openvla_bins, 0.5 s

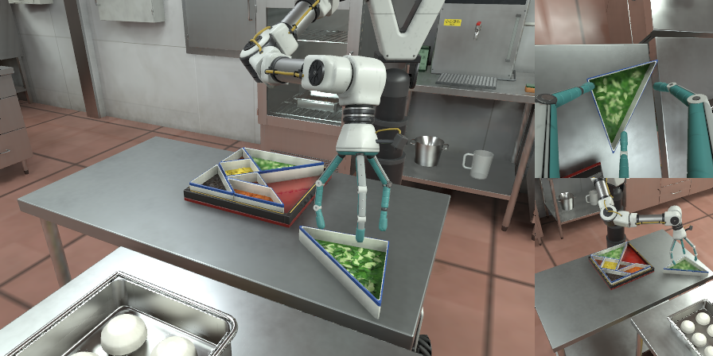R 170 98 808, -2 100 7, -90 1 -44, 127, tips 0 -70 200, 60 35 200, -61 35 200. Base. Camera 531, -1 -90 -44

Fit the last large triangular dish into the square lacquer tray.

128 155 131 192 129 121 186 128 128 128 128 128 128 128 128 128 128 128 128
